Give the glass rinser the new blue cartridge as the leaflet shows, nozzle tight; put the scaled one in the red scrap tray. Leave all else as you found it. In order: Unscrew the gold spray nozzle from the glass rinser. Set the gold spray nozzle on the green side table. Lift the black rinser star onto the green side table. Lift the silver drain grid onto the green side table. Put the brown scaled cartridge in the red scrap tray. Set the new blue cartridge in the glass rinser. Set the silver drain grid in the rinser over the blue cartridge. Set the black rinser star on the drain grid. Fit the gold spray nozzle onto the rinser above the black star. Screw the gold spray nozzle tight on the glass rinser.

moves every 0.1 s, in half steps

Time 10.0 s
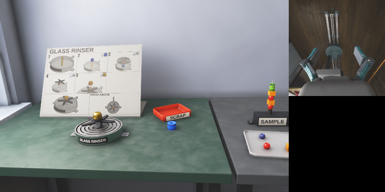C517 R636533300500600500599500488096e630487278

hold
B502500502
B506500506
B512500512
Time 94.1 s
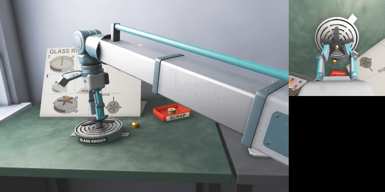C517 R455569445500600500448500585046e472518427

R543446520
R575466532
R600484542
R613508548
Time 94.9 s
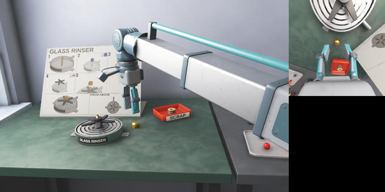C517 R483573456500600500448500585046e496519436

R518566509
R507542503
hold
hold
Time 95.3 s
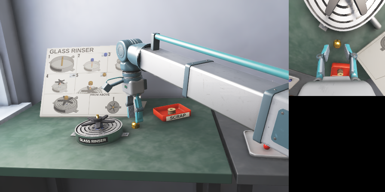C517 R484580457500600500448500585046e499527437

hold
hold
R500514500
R500526500
R500536500
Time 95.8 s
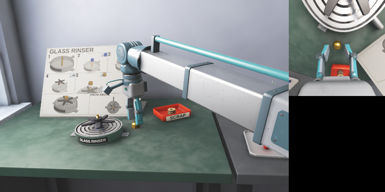C517 R484582457500600500448500585046e499528437

R500534500
R500522500
hold
hold
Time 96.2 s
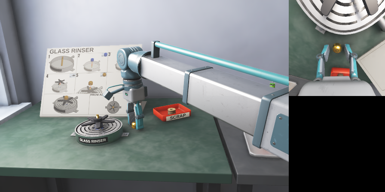C517 R484586457500600500448500585046e499532437

R500502500500500500460
R500500500500500500460
R500500500500500500460
R500500500500500500460
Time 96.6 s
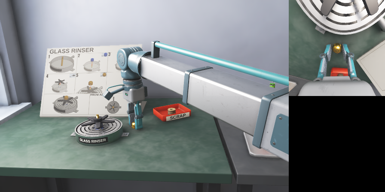C517 R484586457500600500448500585027e499532437

R500500500500500500467
hold
hold
hold
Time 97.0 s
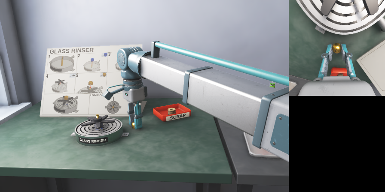C517 R484586457500600500448500585026e499532437

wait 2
R500476500
R498448499500496500500
R496420499500482500500
R488406496500468500500
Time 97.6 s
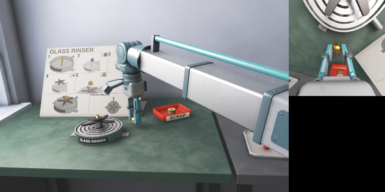C517 R484579457500600500445500584026e499526437

R467400486500456500500
R442402474500452500500
R410428461500450500500
R391460453500450500500
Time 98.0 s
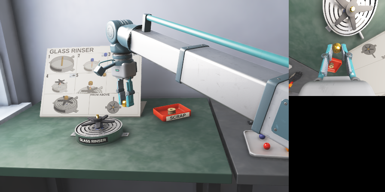C517 R478564454500600500428500569026e491512434

R385490451500450500500
R394510453500450500500
R421524464499450502500
R449532477499454502500
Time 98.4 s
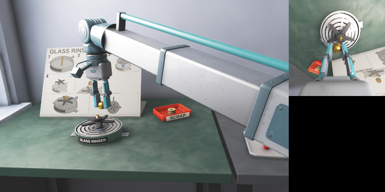C517 R458563446500600500409500541026e474512428

R475526490499468502500
R490516497500482500500
hold
R500500500
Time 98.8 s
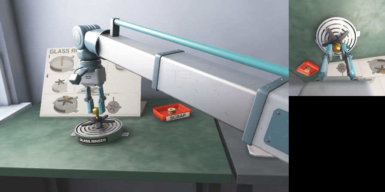C517 R454567445500600500404500527026e472515427

hold
hold
R500504500
R502510501
R502514501
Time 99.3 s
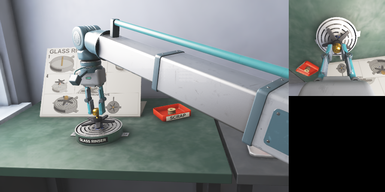C517 R455567445500600500404500527026e471515427

R500512500
R500510500
R500508500500508500500
R500506500500544500500
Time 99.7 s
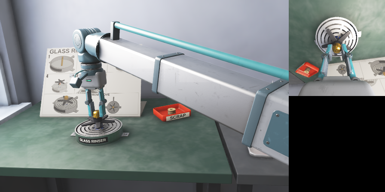C517 R455569445500600500405500530026e472517427

R500504500500584500500
R500504500500616500500
R500504500500628500500
R500504500500632500500
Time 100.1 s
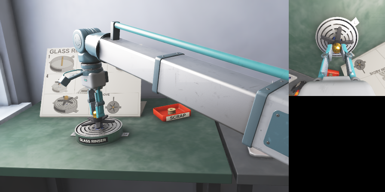C517 R455569445500600500441500581026e472517427

R500504500502632501500
R498504499502632501500
R498504499500632500500
R498504499500632500500
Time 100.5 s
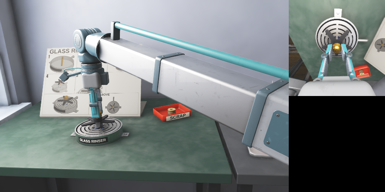C517 R455569445500600500514500599026e472517427

R500504500500634500500
R500504500500634500500
R500504500500634500500
R498504499500632500500
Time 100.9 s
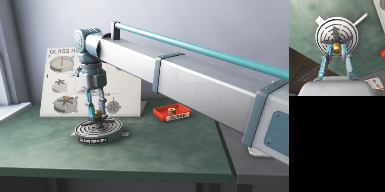C517 R455569444500600500579500561026e472517427

R498504499500632500500
R500502500500632500500
R500502500500632500500
R500502500500634500500
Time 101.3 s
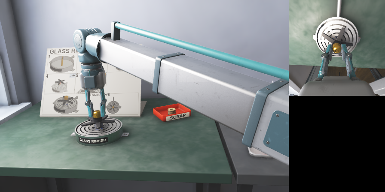C517 R455569444500600500599500488026e472517427

R500502500500634500500
R500502500500632500500
R500502500498632499500
R500502500498632499500
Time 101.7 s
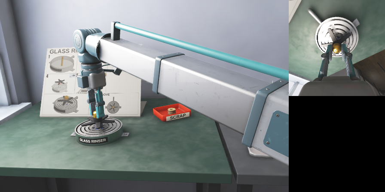C517 R455569444500600500563500422026e472517427

R500502500500632500500
R500502500498630499500
R500502500498630499500
R500502500500632500500
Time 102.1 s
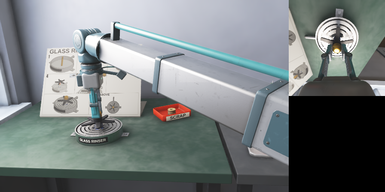C517 R454569445500600500491500400026e472517427

R500502500500626500500
R500502500500590500500
hold
hold
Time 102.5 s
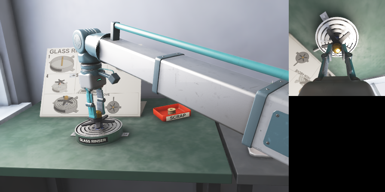C517 R455569445500600501445500416026e472517427

hold
hold
R500502500499500502514
hold
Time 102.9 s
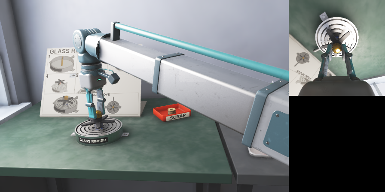C517 R455569445500600500444500417029e472517427

hold
hold
R500500500500492500500
R500500500500452500500
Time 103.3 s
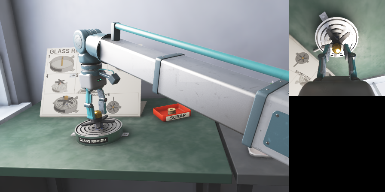C517 R455570445499600500447500415040e472518427

R500500500501408498500
R500500500501376498500
R500500500500362500500
R500500500500358500500
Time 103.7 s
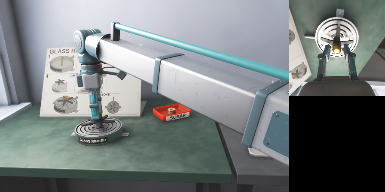C517 R455570444500600500503500400040e472518427

R500500500500358500500
R500500500500358500500
R500498500500358500500
R500498500500356500500
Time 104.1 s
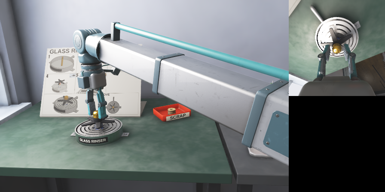C517 R455570445500600500583500444040e472518427

R500500500500358500500
R500500500500358500500
R500500500500358500500
R500500500500356500500
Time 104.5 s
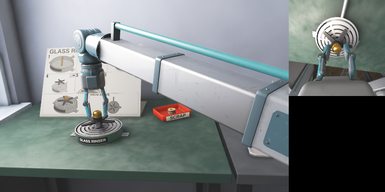C517 R455569445500600500597500524040e472518427

R500500500500356500500
R500500500500358500500
R500500500500358500500
R500500500500358500500
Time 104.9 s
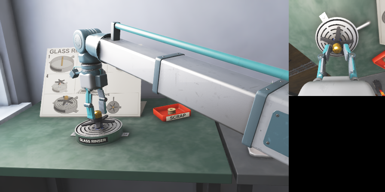C517 R455569445500600500548500588040e472518427

R500500500500358500500
R500500500500358500500
R500500500500358500500
R500498500500356500500
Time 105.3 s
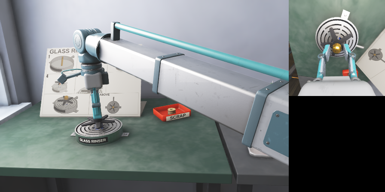C517 R455569445500600500467500594040e472518427

R500498500502356501500
R500498500502358501500
R500500500500358500500
R500500500500358500500
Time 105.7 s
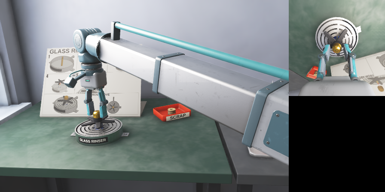C517 R455569445500600500408500539040e472517427

R500500500500358500500
R500500500500358500500
R500500500500364500500
R500500500500404500500
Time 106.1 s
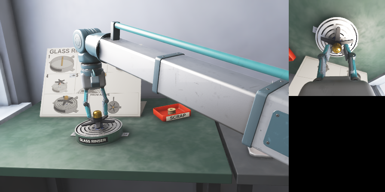C517 R455569445500600500409500460040e472517427

R500500500500448500500
hold
R500500500500496500460
hold
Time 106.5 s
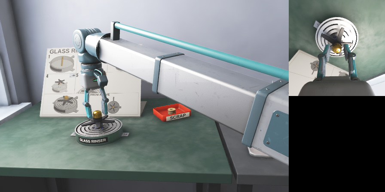C517 R455569445500600500415500447040e472517427

hold
hold
hold
hold
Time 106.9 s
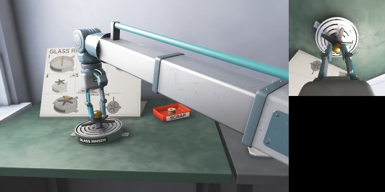C517 R455569445500600500415500447027e472517427

hold
hold
R500500500500508500500
R500500500500546500500
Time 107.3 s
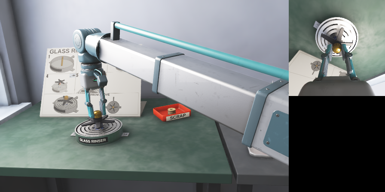C517 R455569445500600500414500450027e472517427

R500500500500590500500
R500500500500624500500
R500500500500638500500
R500500500500642500500
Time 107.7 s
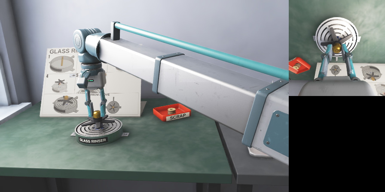C517 R455569445500600500401500517027e472517427

R500500500500642500500
R500500500500642500500
R500500500500642500500
R500500500500644500500
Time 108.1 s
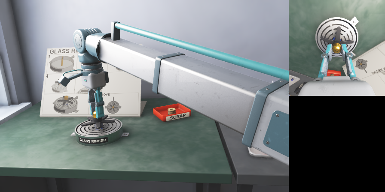C517 R455569445500600500446500584027e472517427

R500500500500644500500
R500500500500644500500
R500500500500642500500
R500500500500642500500
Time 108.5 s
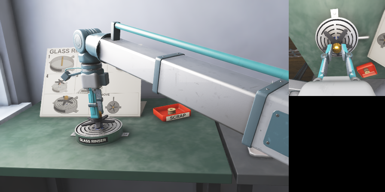C517 R455569445500600500527500596027e472517427

R500500500500642500500
R500500500500642500500
R500500500500642500500
R500500500500642500500
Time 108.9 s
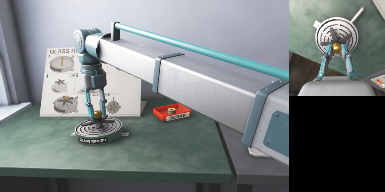C517 R455569444500600500589500545027e472517427

R500500500500644500500
R500500500500644500500
R500500500500644500500
R500500500500642500500
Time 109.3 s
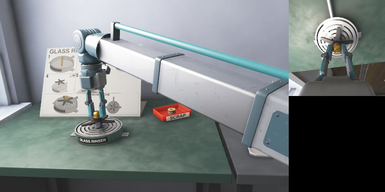C517 R455569444500600500593500464027e472518427

R500500500500642500500
R500500500500642500500
R500500500500642500500
R500500500500642500500
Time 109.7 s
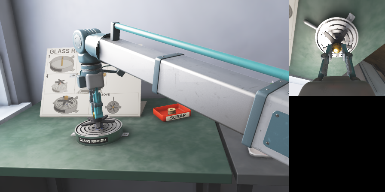C517 R455569445500600500545500411027e472518427

R500500500500642500500
R500500500500644500500
R500500500500636500500
R500500500500596500500
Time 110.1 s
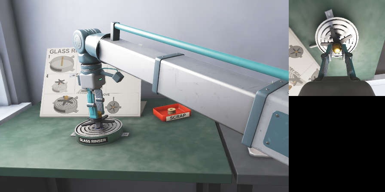C517 R455570445500600500457500410027e472518427

R500500500500552500500
hold
hold
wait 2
R500500500500500500513
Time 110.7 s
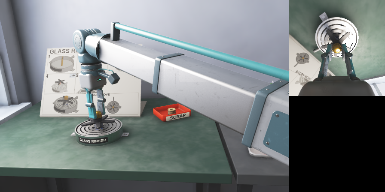C517 R455570445500600500445500417027e472518427

hold
hold
hold
hold
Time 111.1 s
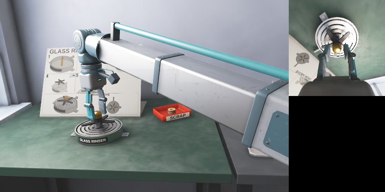C517 R455570445500600500444500417040e472518427

hold
R500500500500474500500
R500500500500430500500
R500500500500390500500
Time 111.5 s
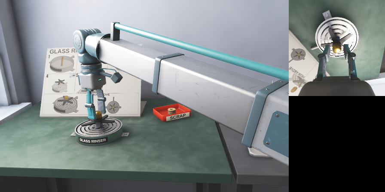C517 R455570445500600500464500407040e472518427

R500500500500368500500
R500500500500360500500
R500500500500358500500
R500500500500356500500
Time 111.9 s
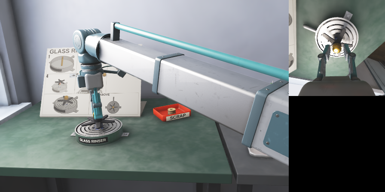C517 R455570445500600500534500406040e472518427

R500500500500356500500
R500500500500358500500
R500500500500358500500
R500500500500358500500
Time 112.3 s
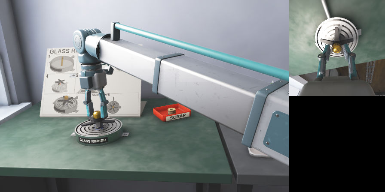C517 R455570445500600500596500472040e472518427

R500500500500358500500
R500500500500358500500
R500500500500358500500
R500500500500356500500
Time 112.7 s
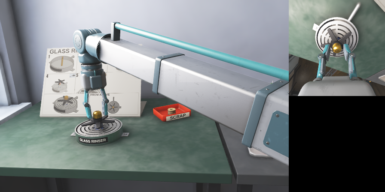C517 R455570445500600500590500543040e472518427

R500500500500356500500
R500500500500356500500
R500500500500358500500
R500500500500358500500
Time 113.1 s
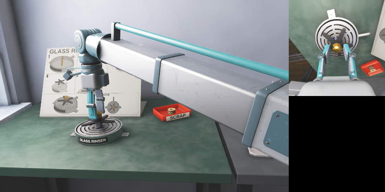C517 R455570445500600500518500598040e472518427

R500500500501358498500
R500500500501358498500
R500500500500358500500
R500500500500358500500
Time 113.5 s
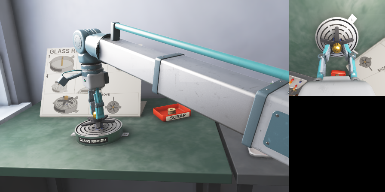C517 R455570445500600500439500579040e472518427

R500500500500358500500
R498500499500358500500
R498500499500356500500
R500500500500356500500
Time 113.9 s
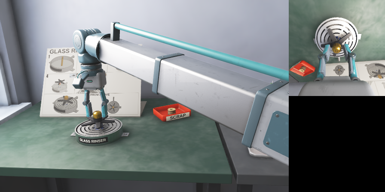C517 R454570444500600500400500508040e472518427

R500500500500356500500
R500500500500382500500
R500500500500428500500
hold
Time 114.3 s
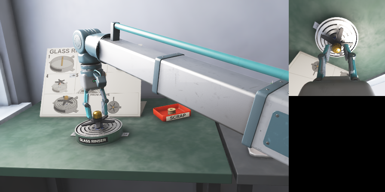C517 R454570444500600500414500449040e472518427

R500500500500492500500
R500500500500498500460
hold
hold
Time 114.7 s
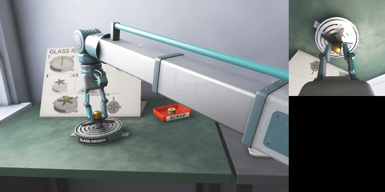C517 R455570444500600500415500447031e472518427

hold
hold
hold
hold
